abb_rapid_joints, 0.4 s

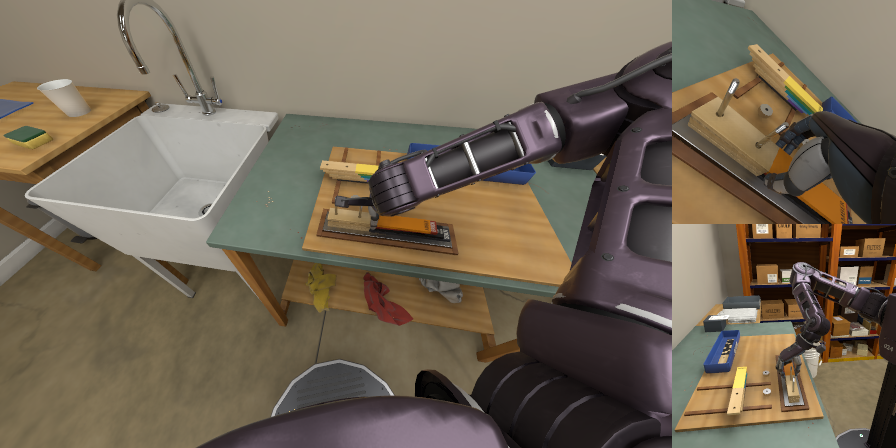R joints 122 43 -134 135 56 -73 118, 439 -161 906, 0 1 -100, 94 -35 -1, 31, tips 13 16 105, 20 59 106, 5 60 105, -9 36 47, -18 35 43. Torso joints 590. Base. Camera 125 -15 1305, 61 -11 -78, -18 -98 0
MoveAbsJ [122.5,43.4,-133.6,134.8,55.8,-72.9,117.6], vmax, fine, tool0;
g_MoveTo 31.3;
Set_thumb [12.8,15.5,104.7];
Set_index [20.1,59.2,105.7];
Set_middle [5.3,59.7,104.8];
Set_ring [-8.7,35.8,46.9];
Set_little [-18.4,34.7,42.9];
Set_torso [590.2];
Set_base [0.0,0.0,0.0];

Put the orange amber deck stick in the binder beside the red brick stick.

MoveAbsJ [132.8,44.2,-129.8,130.8,70.4,-72.6,106.4], vmax, fine, tool0;
g_MoveTo 77.4;
Set_thumb [12.7,-10.2,103.6];
Set_index [20.3,87.6,104.6];
Set_middle [5.3,87.0,105.7];
Set_ring [-8.6,34.0,49.9];
Set_little [-18.4,33.7,45.9];
Set_base [0.0,0.1,0.0];
